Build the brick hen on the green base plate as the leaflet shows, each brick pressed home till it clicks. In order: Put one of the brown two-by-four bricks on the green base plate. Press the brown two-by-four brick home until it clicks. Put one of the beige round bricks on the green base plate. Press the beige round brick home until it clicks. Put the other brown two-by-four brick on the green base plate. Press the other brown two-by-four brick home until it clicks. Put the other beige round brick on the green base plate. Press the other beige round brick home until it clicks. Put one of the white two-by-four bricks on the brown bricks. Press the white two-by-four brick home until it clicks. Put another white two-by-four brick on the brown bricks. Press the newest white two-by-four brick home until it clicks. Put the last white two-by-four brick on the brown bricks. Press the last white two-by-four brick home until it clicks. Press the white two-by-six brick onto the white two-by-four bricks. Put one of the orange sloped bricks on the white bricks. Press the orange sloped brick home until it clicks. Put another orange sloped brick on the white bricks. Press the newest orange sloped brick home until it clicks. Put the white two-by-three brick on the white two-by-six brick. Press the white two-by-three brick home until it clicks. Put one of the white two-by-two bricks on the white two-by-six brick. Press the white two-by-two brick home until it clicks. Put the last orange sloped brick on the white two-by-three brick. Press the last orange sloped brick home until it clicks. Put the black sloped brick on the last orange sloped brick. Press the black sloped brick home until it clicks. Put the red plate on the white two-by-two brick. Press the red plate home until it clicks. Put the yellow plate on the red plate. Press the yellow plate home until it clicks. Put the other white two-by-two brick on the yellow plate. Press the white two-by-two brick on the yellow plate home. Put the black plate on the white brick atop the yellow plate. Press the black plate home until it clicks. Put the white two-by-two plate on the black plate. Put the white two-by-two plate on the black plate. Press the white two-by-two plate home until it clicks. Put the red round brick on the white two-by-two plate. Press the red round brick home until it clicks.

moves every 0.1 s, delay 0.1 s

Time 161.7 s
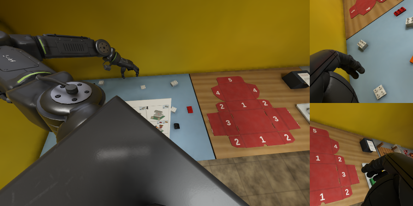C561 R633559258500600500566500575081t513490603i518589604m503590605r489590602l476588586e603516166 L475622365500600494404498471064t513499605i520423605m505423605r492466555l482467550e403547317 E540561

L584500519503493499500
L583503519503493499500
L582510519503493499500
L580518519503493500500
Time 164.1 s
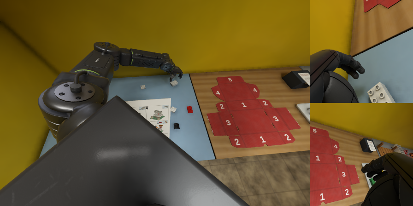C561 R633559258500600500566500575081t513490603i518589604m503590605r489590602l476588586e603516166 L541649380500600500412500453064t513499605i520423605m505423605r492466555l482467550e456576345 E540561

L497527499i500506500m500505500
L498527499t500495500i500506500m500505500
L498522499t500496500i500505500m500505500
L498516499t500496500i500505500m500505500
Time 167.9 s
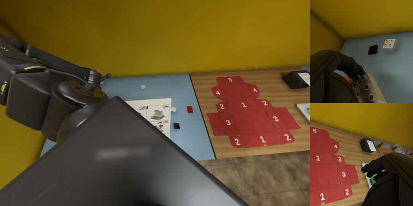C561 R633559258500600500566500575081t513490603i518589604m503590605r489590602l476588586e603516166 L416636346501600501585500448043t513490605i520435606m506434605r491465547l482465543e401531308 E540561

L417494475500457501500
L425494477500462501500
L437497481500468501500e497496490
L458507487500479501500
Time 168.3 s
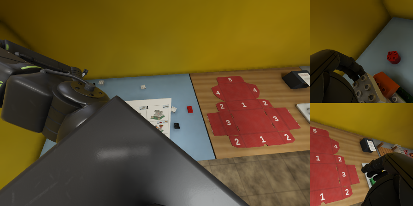C561 R633559258500600500566500575081t513490603i518589604m503590605r489590602l476588586e603516166 L388635338501600501600499496043t513490605i520435606m506434605r491465547l482465543e400525302 E540561

L477517493500488501500
L491522497
L497520499
L499513499
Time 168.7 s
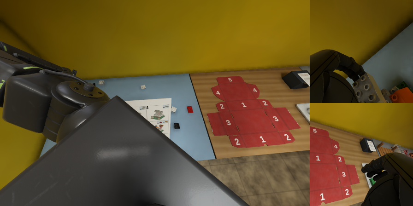C561 R633559258500600500566500575081t513490603i518589604m503590605r489590602l476588586e603516166 L380639336500600501600500510043t513490605i520435606m506434605r491465547l482465543e399530305 E540561

hold
hold
hold
L500500499
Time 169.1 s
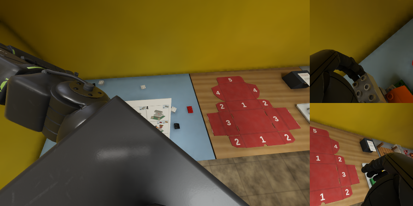C561 R633559258500600500566500575081t513490603i518589604m503590605r489590602l476588586e603516166 L379642336500600501599500510043t513490605i520435606m506434605r491465547l482465543e399531306 E540561

hold
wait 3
L501500498501500499500
hold
hold
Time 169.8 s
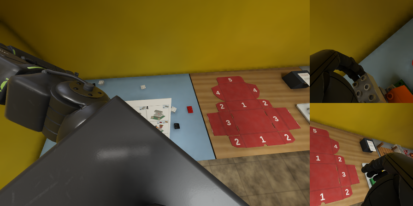C561 R633559258500600500566500575081t513490603i518589604m503590605r489590602l476588586e603516166 L380642336500600501600500510043t513490605i520435606m506434605r491465547l482465543e399531305 E540561

L500503499
L500505500
L500505500
hold
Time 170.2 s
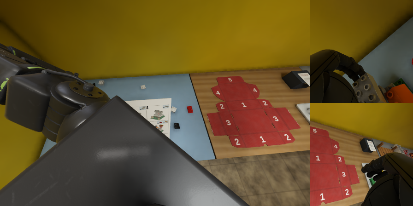C561 R633559258500600500566500575081t513490603i518589604m503590605r489590602l476588586e603516166 L380643336500600501600499510043t513490605i520435606m506434605r491465547l482465543e399532306 E540561

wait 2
L500500499t501493500i500503500m499503500
Lt499500500i500501500m500501500
L500499499t500501500i500499500m500499500
L500496499t500502500i500498500m500498500
L500484499t500502500i500498500m500498500
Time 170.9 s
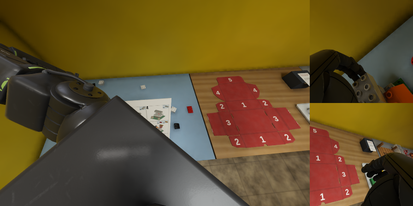C561 R633559258500600500566500575081t513490603i518589604m503590605r489590602l476588586e603516166 L380643336500600501600499510047t513492605i520433606m505433605r491465547l482465543e399532306 E540561

L498472499t500503500i500497500m500497500
L487475498t500505500i500493500m500493500r500500502l500500501
L476486497499500501500t500503500r500501503l500502505
L477501497r500502507l500501503
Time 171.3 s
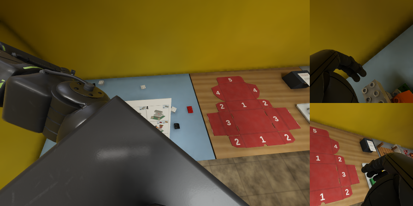C561 R633559258500600500566500575081t513490603i518589604m503590605r489590602l476588586e603516167 L377636336500600501599500510057t512496605i520427606m505427605r491465549l482466544e399527302 E540561

L485510498r500501505
L494517500l501501502
L498519500r500500502l501501503
L499516500500500500500
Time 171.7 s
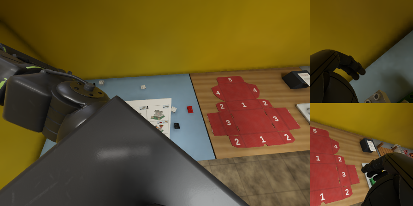C561 R633559258500600500566500575081t513490603i518589604m503590605r489590602l476588586e603516166 L373640335500600500599500510060t512498604i520426606m505425605r491466554l482467548e399530304 E540561

L500512499t501498500
L500511499t501498500r500500501l500500501
L500507500t500497500
L500489501
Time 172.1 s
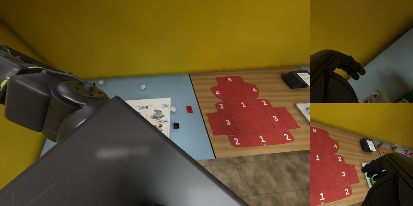C561 R633559258500600500566500575081t513490603i518589604m503590605r489590602l476588586e602516167 L372641336501600501599499510060t514498604i520426606m505425605r491466555l482467549e398530306 E540561

L502471501
L509466502t499498501
L518472501t499500500
L518485500t500501500
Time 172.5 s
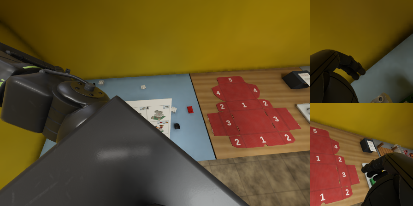C561 R633558258500600500566500575081t513490603i518589604m503590605r489590602l476588586e604516166 L375633335500600500599500510057t513495605i520426606m505425605r491466556l482467550e400524301 E540561

Lt500501500
hold
hold
L500500500
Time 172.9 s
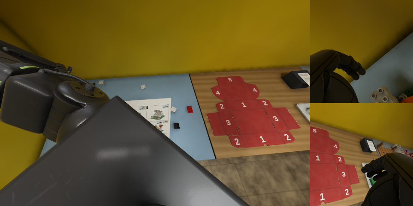C561 R633559258500600500566500575081t513490603i518589604m503590605r489590602l476588586e603516166 L378632336500600500599500510058t513496605i520426606m505425605r491466556l482467550e400523300 E540561

hold
L502499500500502500500t500498500i500501500m500503500
L512496508500513500500t500496500i500503500m500505500
L523492517500526500500t500496500
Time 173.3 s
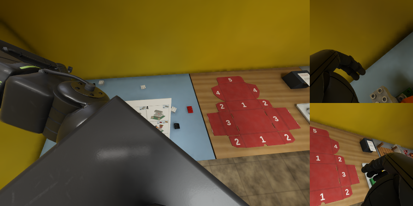C561 R633559258500600500566500575081t513490603i518589604m503590605r489590602l476588586e603516166 L379632336500600500600500507055t513494605i520427606m505428605r491466556l482467550e400523301 E540561

L532489523500536500500t500497500i500504500
L537487526500542500500t500496500i500501500m500502500e501491492
L541488525500543500500t500499500i500501500m500501500
L545489524500544500500t500497500m500502500
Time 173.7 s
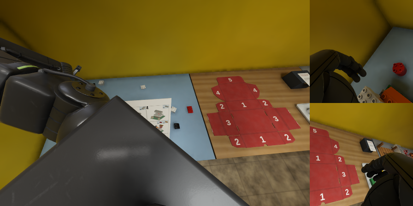C561 R633559258500600500566500575081t513490603i518589604m503590605r489590602l476588586e603516166 L389628344500600499594500466048t513490605i520430606m505431605r491466556l482467550e400520299 E540561

L551490520500544500500t500501500i500501500m500499500
L558492517501544499500m500499500
L565494513500544499500
L571496510500544499500
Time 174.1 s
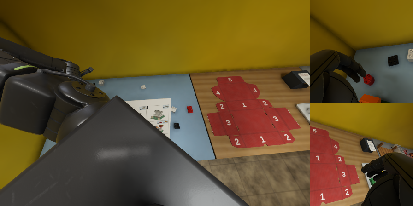C561 R633559258500600500566500575081t513490603i518589604m503590605r489590602l476588586e603516166 L407626350499600500568500427048t513491605i520430606m505430605r491466556l482467550e401519298 E540561

L575497507500544500500
L578498506501545500500
L579498505501545499500
L578498505500544499500
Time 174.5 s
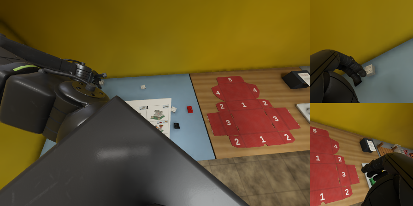C561 R633559258500600500566500575081t513490603i518589604m503590605r489590602l476588586e603516166 L430625352499600500527500404048t513491605i520430606m505430605r491466556l482467550e401521302 E540561

L578498505500544499500
L578498505500544499500
L578498505500545499500
L578498505500544500500
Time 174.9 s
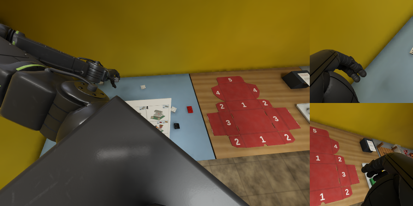C561 R633559258500600500566500575081t513490603i518589604m503590605r489590602l476588586e603516166 L455624354499600500479500402048t513491605i520430606m505430605r491466556l482467550e403525310 E540561

L578498505500544500500
L579498505500544499500
L578499503500544499500
L577501501500544498500
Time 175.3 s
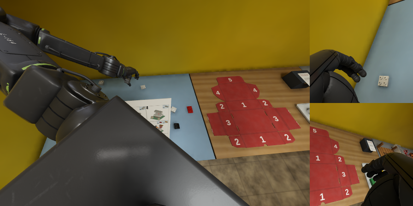C561 R633559258500600500566500575081t513490603i518589604m503590605r489590602l476588586e603516166 L479624355498600500436498423048t513491605i520430606m505430605r491466556l482467550e408533321 E540561

L575505495500544498500
L571511487500544498500
L567519476500544498500
L563526466500544498500
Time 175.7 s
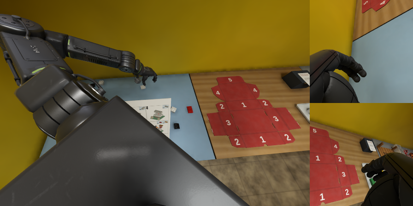C561 R633559258500600500566500575081t513490603i518589604m503590605r489590602l476588586e603516166 L501628352498600501408498461048t513491605i520430606m505430605r491466556l482467550e413555329 E540561

L561532457499545498500
L559536452499545499500
L559538449499545499500
L557538449500544499500
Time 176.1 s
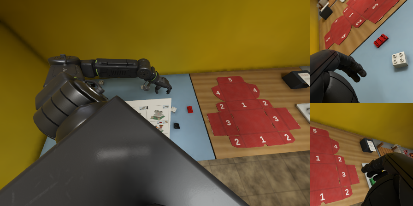C561 R633559258500600500566500575081t513490603i518589604m503590605r489590602l476588586e603516166 L520639339499600500400499507048t513491605i520430606m505430605r491466556l482467550e425583330 E540561

L551533453500540499500
L542527461500533499500
L527518474500522499500
hold
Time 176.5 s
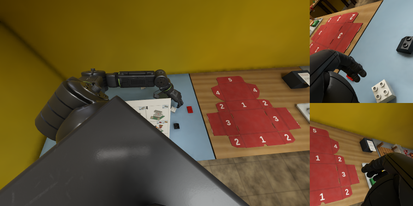C561 R633559258500600500566500575081t513490603i518589604m503590605r489590602l476588586e603516166 L533648327500600500409500542048t513491605i520430606m505430605r491466556l482467550e438595330 E540561

L504503494
L500500498
hold
hold
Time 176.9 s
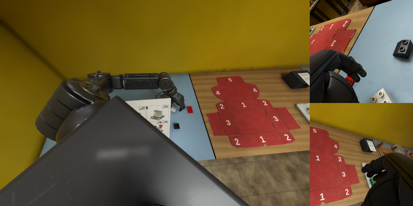C561 R633559258500600500566500575081t513490603i518589604m503590605r489590602l476588586e603516166 L535649324500600500412500548048t513491605i520430606m505430605r491466556l482467550e443598330 E540561

L496510502t500498500i500502500m500503500
L493520504t500495500i500504500m500505500
L493527504i500504500m500505500
L495527502t500496500i500505500m500505500
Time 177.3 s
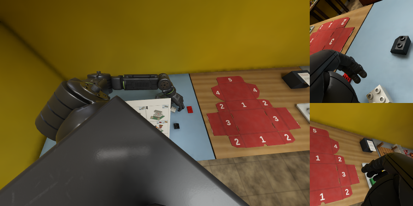C561 R633559258500600500566500575081t513490603i518589604m503590605r489590602l476588586e603516166 L534653325500600500412500548043t513488605i520433606m505434605r491466556l482467550e442598329 E540561

L497523500t500496500i500506500m500505500
L499516500t500496500i500506500m500505500
L499509499t500496500i500506500m500505500
Lt500495500i500507500m500505500
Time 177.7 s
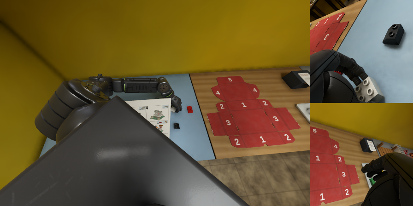C561 R633559258500600500566500575081t513490603i518589604m503590605r489590602l476588586e603516166 L534660326500600500412500548031t513483605i520440606m505440605r491466556l482467550e443601327 E540561

Lt500498500i500507500m500505500
Lt500496499i500503499m500501499
Lt501491498i499504498m500502498r500500498l500499499
Lt501485497i499505498m500504498l501500498
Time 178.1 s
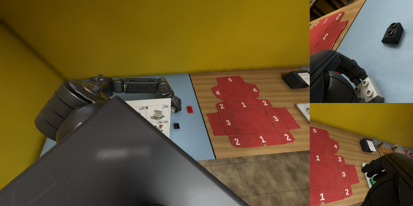C561 R633559258500600500566500575081t513490603i518589604m503590605r489590602l476588586e603516166 L534660326500600500412500548029t513483605i520443606m505442605r491466555l482467550e443601327 E540561

L499500500t501487497r500500497
Lt501487498i499507499m500505499l501500498
Lr500500498l501500498
Li499507498r500500498
L499498500r500500498l500500498
L499486500
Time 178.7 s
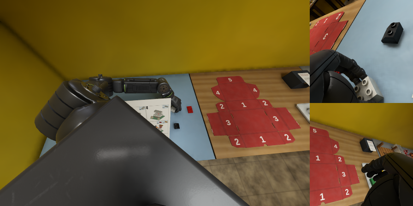C561 R633559258500600500566500575081t513490603i518589604m503590605r489590602l476588586e603516166 L534660326500600500412500548027t513482605i520443605m506442605r492467551l483467546e443601327 E540561

L496472501t501487497r500500498l500500498
L478464506500497500500
L457463511500495500500
L440465516500493500500t502488497r500499498l500499499
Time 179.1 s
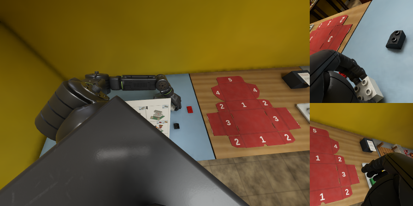C561 R633559258500600500566500575081t513490603i518589604m503590605r489590602l476588586e602516166 L531653327500600500411500546027t513482605i520442605m506442605r492467549l482467544e440598329 E540561

L431466518500492500500
L429467519500492501500
L429467520500492501500
L430467520499492501500
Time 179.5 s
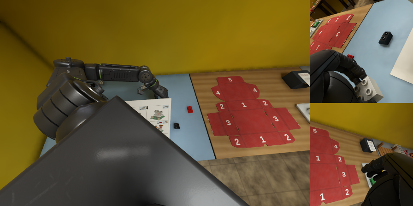C561 R633559258500600500566500575081t513490603i518589604m503590605r489590602l476588586e603516166 L510642333500600500408500539027t513482604i520442605m506442605r492466548l482466543e423580329 E540561

L430466520499492500500
L430466520500492500500e484395488
L429466521500491501500e488409479
L428468521501491501500
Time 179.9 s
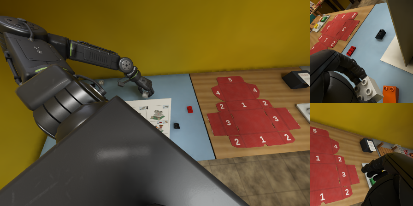C561 R633559258500600500566500575081t513490603i518589604m503590605r489590602l476588586e603516166 L489632339500600499405501531027t513482604i520442605m506442605r492466548l482466543e412548328 E540561

L425471519500490501500
L423477514500490500500e476470454
L421485508500490500500e472487450
L420495501500490500500e470501448
